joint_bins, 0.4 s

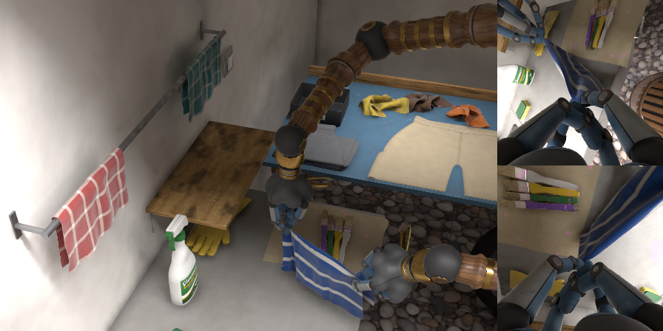R joints 29 69 -109 98 66 -75 15, 598 -38 1064, 0 0 -100, 50 87 0, 0, tips 0 -3 174, -25 0 111, 8 13 180, 18 0 144. L joints 4 -47 -9 136 19 -51 52, 370 95 1063, 61 -35 -71, -50 -86 0, 0, tips 0 5 175, -27 0 110, 0 -13 180, 12 0 139. Torso joints 665. Base. Camera 279 1205 2206, 27 -76 -59, -95 -32 -1

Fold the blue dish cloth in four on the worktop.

128 128 128 128 128 128 128 0 128 128 128 128 128 128 128 128 128 128 128 128 128 128 128 128 128 128 128 0 128 128 128 128 128 128 128 128 128 128 128 128 128 128 128 128
